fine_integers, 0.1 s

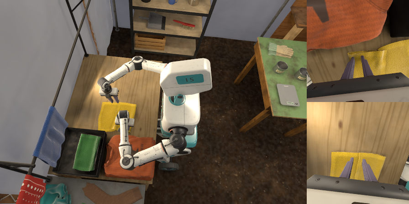R 497 -138 870, -20 1 -98, -98 3 20, 35. L 389 60 820, 0 -1 -100, 100 -8 0, 25. Base. Camera 236 578 2304, -2 -46 -89, -100 -6 6
49665,-13847,86972,20841,-21568,-2172,3484,38948,5993,82030,23008,21313,-47,2549,0,0,0

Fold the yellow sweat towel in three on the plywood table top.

49681,-13845,86973,20838,-21567,-2175,3484,38270,5928,81557,22861,21576,-19,2570,-2,1,0
